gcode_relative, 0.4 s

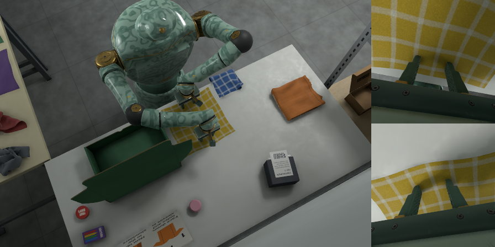R 592 26 815, 2 -1 -100, 3 -100 1, 49. L 397 25 813, 0 0 -100, 3 -100 0, 50. Base. Camera 1016 -223 2210, -35 13 -93, 44 89 -5

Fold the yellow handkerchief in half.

T1 G91 G1 X1.0 Y0.0 Z-3.5
T2 G91 G1 X0.2 Y-0.9 Z-0.8
